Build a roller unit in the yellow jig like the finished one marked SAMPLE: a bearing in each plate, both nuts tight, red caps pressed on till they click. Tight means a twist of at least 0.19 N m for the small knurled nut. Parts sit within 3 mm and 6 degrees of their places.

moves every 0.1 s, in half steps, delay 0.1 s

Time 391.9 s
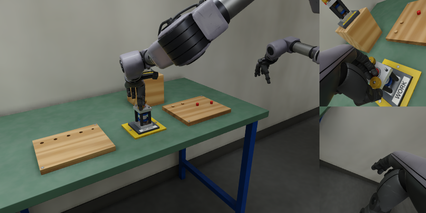C524 R641610583520598510484493598096t515488623i526605624m505606625r484606622l460602603e675558482 L476603480501600499508498400029t515475625i522431625m505431625r489460565l473462559e510526389

L501500503502420501500
L501502503499406502500
L499502504499394502500
L497502503500388504500
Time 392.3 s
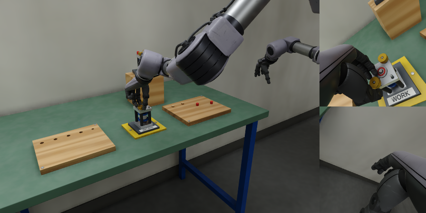C524 R641610582520598510484493598096t515488623i526605624m505606625r484606622l460602603e675558482 L476603480502600499567498426029t515475625i522431625m505431625r489460565l473462559e520537386

L496502500499386504500
L497502501497384501500
L499500502497386501500
L499498502497384503500
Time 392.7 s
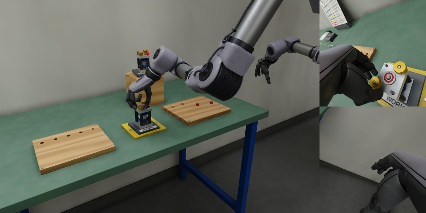C524 R641610583520597510484493598096t515488623i526605624m505606625r484606622l460602603e675558482 L476604480502600501600498501029t515475625i522431625m505431625r489460565l473462559e535553403

L499498502495394502500
L499498502496432500500
L500498500497476501500
hold
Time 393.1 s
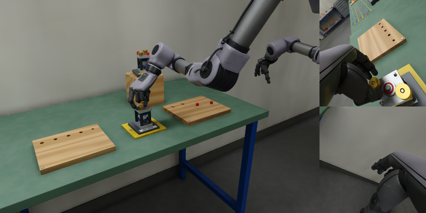C524 R641610583520597511484493598096t515488623i526605624m505606625r484606622l460602603e675558482 L475603481500600501581499558029t515475625i522431625m505431625r489460565l473462559e540556425

hold
L499500502498502499500t500498500i500502500m500501500
L500502500498504499500t500495500i500505500m500505500
L501502498500506500500t500495500
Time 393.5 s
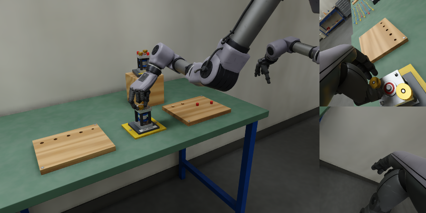C524 R641610583520597510484493598096t515488623i526605624m505606625r484606622l460602603e675558482 L476603481500600500581500558027t515474625i522433625m505432625r489460565l473462559e540556426

L501500498500508500500t500495500i500505500m500505500
L500500500500514500500t500500499i500501500m500505500
L500500500500520500500t500493498i500504499m500503499
L503500499500536500500t502476492i499512496m500510495r500500498l500500498
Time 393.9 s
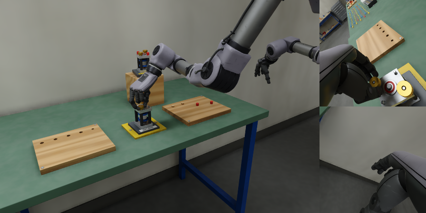C524 R641610583520597510484493598096t515488623i526605624m505606625r484606622l460602603e675558482 L476604481500600500586500551021t515472624i522436626m505437626r489460565l473462559e540557424

L502500501500552500500t503468487i499516494m500513493r500500497
L500500500500560500500t503471488r500500497l500500497
L500500500502562501500t503468486i499517494m500515493r500500497
L500500500503562499500t504464483i498519493m500517492r500500497l500500498
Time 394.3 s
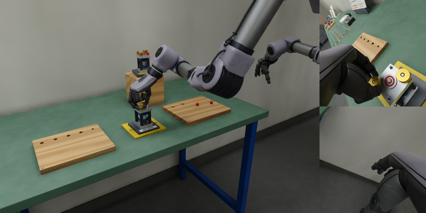C524 R641610583520598510484493598096t515488623i526605624m505606625r484606622l460602603e675558482 L476604480500600499599500515017t516469624i522437625m505437625r489459562l473462557e540557413

L500500500501560498500t504461480i498521491m500519490l500500498
L500498500500562500500r500499497l500500498
L500498500502562501500l500499498
L500500500503562499500r500499497l500499498
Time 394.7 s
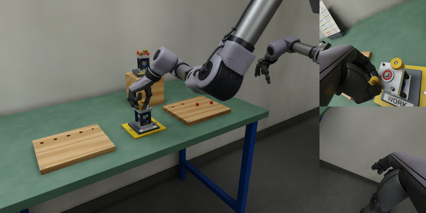C524 R641610583520598510484493598096t515488623i526605624m505606625r484606622l460602603e675558482 L476604480500600499595500470016t516468624i522437625m505437625r488459559l473462554e534552399

L500500500501560498500
L500498500501562498500r500499498l500499498
L500500500501562498500
L500500500503562499500
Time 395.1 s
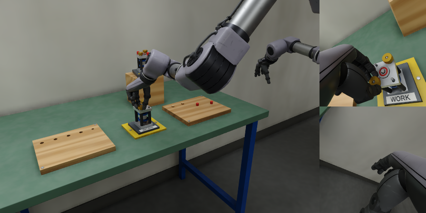C524 R641610583520598510484493598096t515488623i526605624m505606625r484606622l460602603e675558482 L476604480500600499572499430016t516468624i522437625m505437625r488458556l473461552e526543389

L500498500502558501500
L500498500500544500500
L501498503500530500500
L501498503501522498500
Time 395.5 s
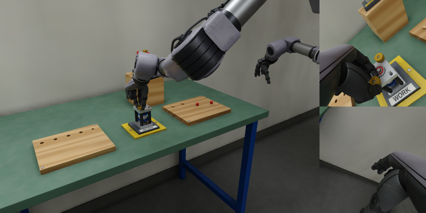C524 R641610583520598510484493598096t515488623i526605624m505606625r484606622l460602603e675558482 L476604480500600499542500409016t517468624i522437625m505438624r488457556l472461551e518534386

L501498503501520498500
L502500501499492502500
L502500501t501462480i498522491m500517491l500499499
L502500501500494500500
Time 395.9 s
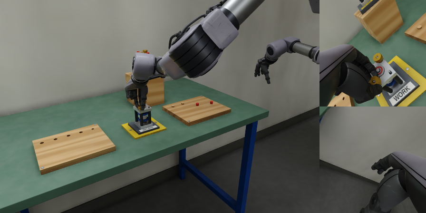C524 R641610583520597510484493598096t515488623i526605624m505606625r484606622l460602603e675558482 L476604480499600500539500408016t517468624i522437625m505438624r488457556l472461551e516532386

hold
hold
L500500500500498500500t500479492i499511496m500510496
L500500500500496500500t500501500i500501500m500501500
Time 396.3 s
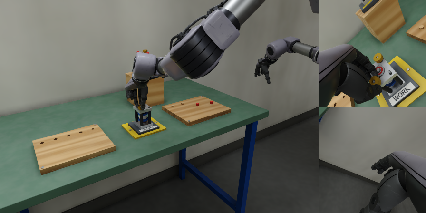C524 R641610583520597510484493598096t515488623i526605624m505606625r484606622l460602603e675558482 L476604480500600500540500408016t517468624i522437625m505438625r488457556l472460550e517533386

L502498501500494500500i500499500m500499500
L502498501500492500500
L502498501500490500500t500499500i500499500m500499500
L499498502500486500500t500500499
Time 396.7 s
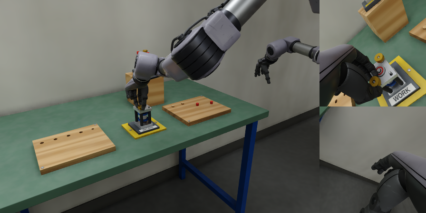C524 R641610583520597510484493598096t515488623i526605624m505606625r484606622l460602603e675558482 L476604480500600500545500411021t517471624i522434625m505435625r488457556l472460550e518533385

L499500502500476500500t500504499i500496499m500496499r500500501l500500501
L499500502500470500500t499505500i500496500m500495500r500502505l500501504
L502502501500480500500t499505500m500496500r500501505
Lt499502501i500500501m500500501r500501505l500501504
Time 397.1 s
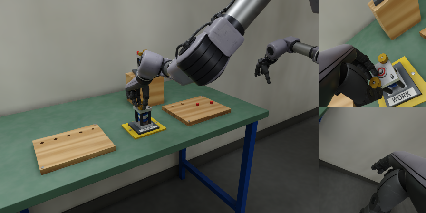C524 R641610583520597510484493598096t515488623i526605624m505606625r484606622l460602603e675558482 L476603480500600500559500420029t516475624i522431625m505431625r488459559l472461553e521537386

Lt499500500i500501500m500501500r500501505l500501504
Lr500501505l500501504
Lt500499500l500501503
Ll500501502
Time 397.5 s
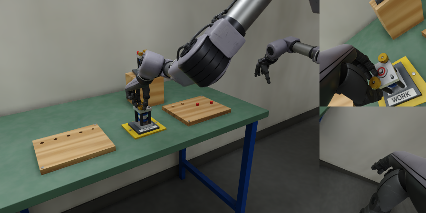C524 R641610583520597510484493598096t515488623i526605624m505606625r484606622l460602603e675558482 L476604480500600500560500420029t515476624i522432625m505432625r489460565l473462558e521538386

Lt500498500i500504500m500503500
Lt500496500i500505500m500504500
Li500505500m500504500
Lt500496500i500505500m500505500
Lt500497500i500501500m500499500
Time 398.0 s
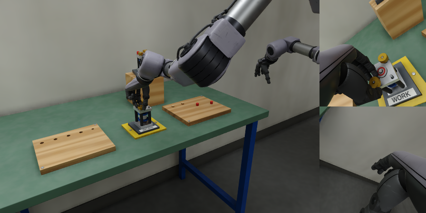C524 R641610583520597510484493598096t515488623i526605624m505606625r484606622l460602603e675558482 L476604480500600500560500420022t515472624i522436626m505435625r489460566l473463559e521538386

Lt500494499i500504499m500503499
Lt502478493i499512496m500511496r500500498l500500498
Lt504465484i498520492m500518491r500500497
L498500499500502500500t505461481i498522491m500520490r500500497l500500497
L498500499500506500500t505461481i498523491m500521490r500500497
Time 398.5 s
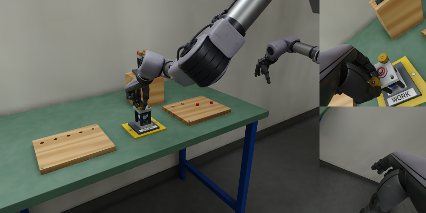C524 R641610583520597510484493598096t515488623i526605624m505606625r484606622l460602603e675558482 L476604480500600500560500420017t515469624i522438625m505437625r489460564l473463558e521538386

L498498499500510500500t505461480r500500497l500500498
L498498499500514500500r500500497l500500498
L499500497499520502500r500499497l500500498
L499500497500526500500
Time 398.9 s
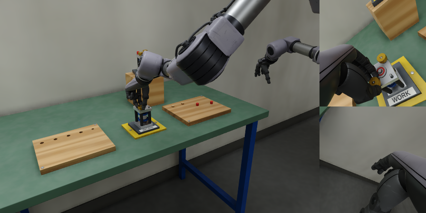C524 R641610583520597510484493598096t515488623i526605624m505606625r484606622l460602603e675558482 L476604480500600500555500416016t516469624i522438626m505438625r489460560l473463555e520536386

L498500499500526500500i498523490r500499497l500499498
L500500500500524500500
L500500500500522500500
L500500500498520499500t500462480m500518490r500499499l500499499
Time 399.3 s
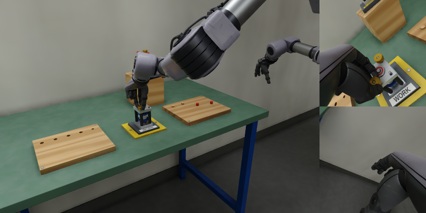C524 R641610583520597510484493598096t515488623i526605624m505606625r484606622l460602603e675558482 L476604480499600500539500408015t519468624i522438626m505439625r488458557l473462553e517533386

L501500498500518500500
L503500499500514500500
L503500499500510500500t498462481m500518491r500499500l500499499
L502500501500508500500
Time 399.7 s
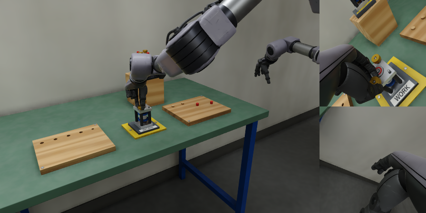C524 R641610583520598510484493598096t515488623i526605624m505606625r484606622l460602603e675558482 L476604480499600500527500404015t520468624i522437626m505439625r488458556l472461552e515530386

L502500501498508499500
L502500501498508499500
L503500499501508498500t497462481
L500500500500498500500
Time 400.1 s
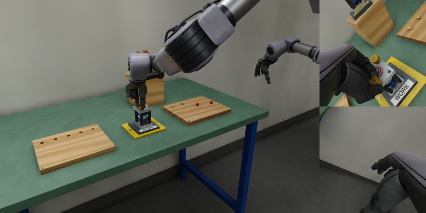C524 R641610583520597510484493598096t515488623i526605624m505606625r484606622l460602603e675558482 L476604480499600499523499403015t520468624i522437626m505439625r488457556l472460551e514529387

hold
hold
hold
Lt498462481
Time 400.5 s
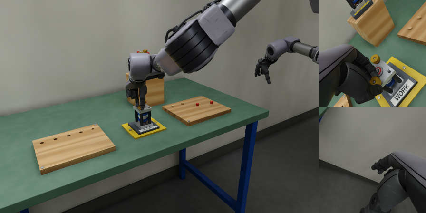C524 R641610583520597510484493598096t515488623i526605624m505606625r484606622l460602603e675558482 L476604480499600499524500403016t518469624i522437626m505439625r488457556l472460551e514530386

L500500500500500500500t497479493i499512496m500510496
L500500500500496500500t501500500i500501500m500501500
L500500500500494500500t500501500i500499500m500499500
L502500501500494500500
L502500501500494500500t499500499i500499499m500499499
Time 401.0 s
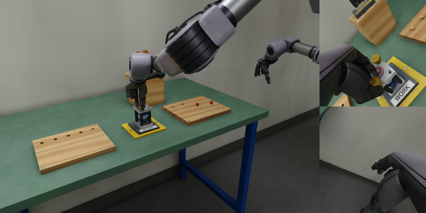C524 R641610583520597510484493598096t515488623i526605624m505606625r484606622l460602603e675558482 L476603480499600500528500404020t519471624i522436626m505437625r488457556l472460551e514530386

L500498500500490500500i500499500m500499500
L500498500500482500500t499504500i500495500m500496500
L500498500500472500500t498505500m500494500r500502504l500501504
L502500501500464500500t497504501i500497500r500501505
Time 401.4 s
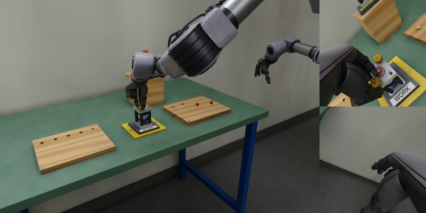C524 R641610583520597510484493598096t515488623i526605624m505606625r484606622l460602603e675558482 L476603480500600499538500408025t518474624i522432626m505434625r488457556l472460551e516531386

L502502501501458503500t498501500m500499500r500501505l500501505
L501504503501464503500t499499500i500501499r500501505l500501504
L500502500500482500500r500501504l500501504
Lr500501504
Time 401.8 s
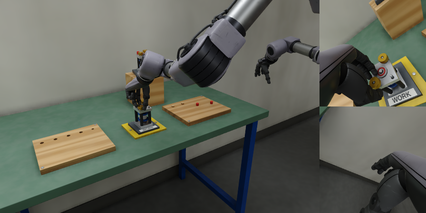C524 R641610583520597510484493598096t515488623i526605624m505606625r484606622l460602603e675558482 L476604480499600500561500421029t515475624i522432625m505432625r489459563l473462557e522538386

L498500499
hold
Lt500497500i500502500m500503500
Lt500496500i500503500m500505500
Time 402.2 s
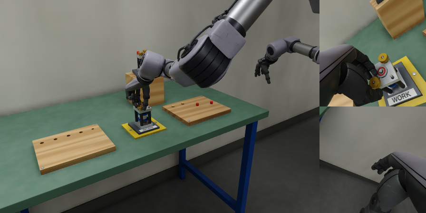C524 R641610583520597510484493598096t515488623i526605624m505606625r484606622l460602603e675558482 L476604480499600500561500421028t515475624i522432625m505432625r489460566l473462559e522538387

Lt500496500m500505500
Lt500496500i500503500m500505500
Lt500501500i500503501m500501500
Li500503501
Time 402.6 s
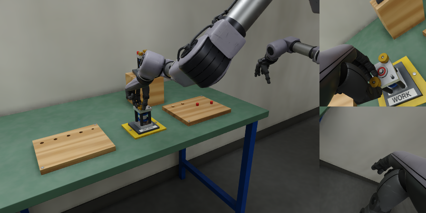C524 R641610583520597510484493598096t515488623i526605624m505606625r484606622l460602603e675558482 L476604480499600500561500421021t515472624i522435625m505437626r489460566l473462559e522538387

Li500505500m500499499
Lt501484496i499507498m500508497r500500499l500500499
Lt502471490i499513495m500515494r500500497l500500497
Lt502473491m500513495
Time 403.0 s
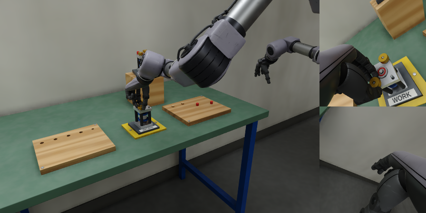C524 R641610583520597510484493598096t515488623i526605624m505606625r484606622l460602603e675558482 L476604480499600500561500421018t515471624i522438626m505438625r489460565l473462559e522538387

L501500498500502500500t503471488i499514494m500514493r500500497l500500498
L500500500500506500500r500500497l500500498
L500500500500510500500l500500498
L500500500500514500500t503472489m500515494r500500497l500500498
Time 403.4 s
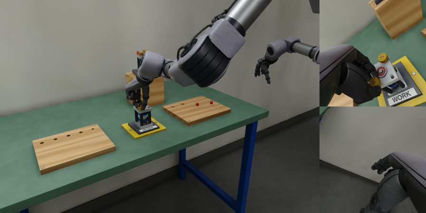C524 R641610583520597510484493598096t515488623i526605624m505606625r484606622l460602603e675558482 L476604480499600499559500419017t515469624i522438625m505438625r489460561l473462555e522538386

L500500500500520500500t503470488i499516494m500516493l500499498
L500500500500526500500t503467485i499518493m500517492r500499497l500499498
L500500500500526500500t503463482i498520492m500519491l500499498
L502500501500522500500t503461480i498521491m500519490r500499498l500499498
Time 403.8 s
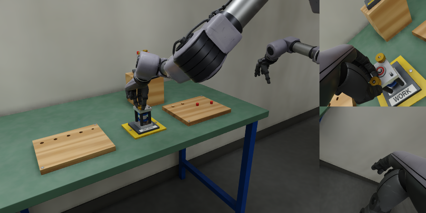C524 R641610583520598510484493598096t515488623i526605624m505606625r484606622l460602603e675558482 L476604480499600499545500411016t518469624i522437625m505439625r488459558l473461553e519535386

L502500501500516500500r500499498
L502500501501512498500t501462480r500499499l500499499
L502500501501508498500
L502500501500508500500
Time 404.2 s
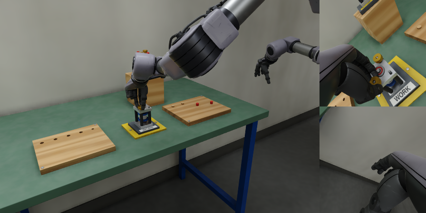C524 R641610583520598510484493598096t515488623i526605624m505606625r484606622l460602603e675558482 L476604480499600500536500407015t519468624i522437625m505439625r488458556l472460551e516532386

L502500501500508500500t499462481r500499500
L502500501500506500500
L502500501500506500500
L502500501500508500500
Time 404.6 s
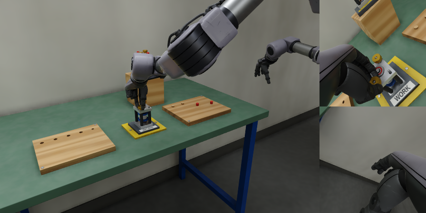C524 R641610583520597510484493598096t515488623i526605624m505606625r484606622l460602603e675558482 L476604480499600500532500405015t519468624i522437625m505439625r488457556l472460551e516531386

L502500501500508500500
L502500501500508500500t497463481
L500500500500500500500
hold
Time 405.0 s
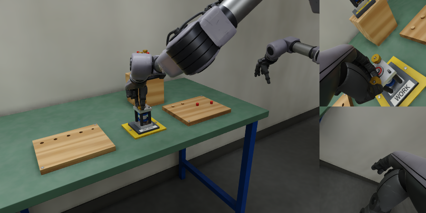C524 R641610583520597510484493598096t515488623i526605624m505606625r484606622l460602603e675558482 L476604480499600500528500404015t519468624i522437625m505439625r488457556l472460551e515531386

hold
hold
hold
L500500500500498500500t497467485i499518493m500516492
L500500500500494500500t498486495i499508497m500507497
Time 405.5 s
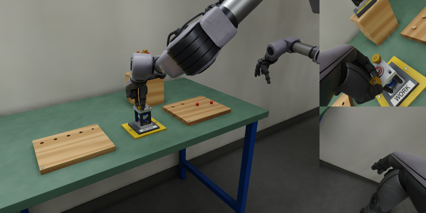C524 R641610583520597510484493598096t515488623i526605624m505606625r484606622l460602603e675558482 L476604480499600500530500405015t519468624i522437625m505439625r488457556l472460551e515531386

L500500500500494500500t500501500i500499500m500501500
L502500501500496500500m500499500
hold
L502498501t499500500i500499500m500499500
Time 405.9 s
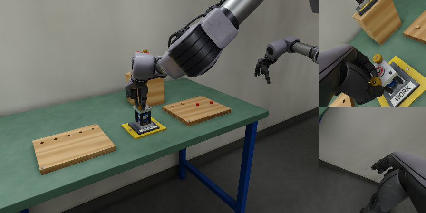C524 R641610583520597510484493598096t515488623i526605624m505606625r484606622l460602603e675558482 L476604480499600500534500406020t519471624i522435625m505437625r488457556l472460551e516532386

L500496500t499501500i500498500m500498500
L500496500t499506500i501494500m500494500r500501502l500501502
L500496500t497507500m500493500r500502505l500501504
Lt497504500i500497500m500496500r500503507l500501504
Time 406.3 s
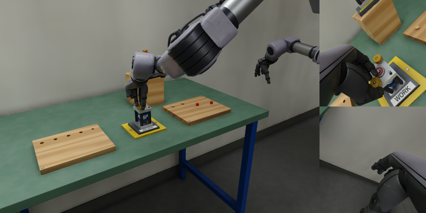C524 R641610583520597510484493598096t515488623i526605624m505606625r484606622l460602603e675558482 L476603480499600500534500406028t518475624i522431625m505433625r488457557l472460552e516531386

Lt498500500r500502506l500501505
Lt499499500r500501504l500501504
L502498501r500500503l500501504
L508478507
